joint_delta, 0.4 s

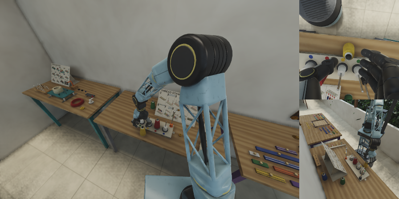R joints -20 25 13 118 -8 38 -35, 543 289 128, 0 0 -100, 29 96 0, 58, tips 0 -42 176, 30 39 178, 0 40 178, -30 39 178. Torso joints 487. Base. Camera 26 207 827, 77 3 -64, 3 -100 0

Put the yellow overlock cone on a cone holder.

R505504504502498493485501t500500500i500500500m500500500r500500500 B500500500
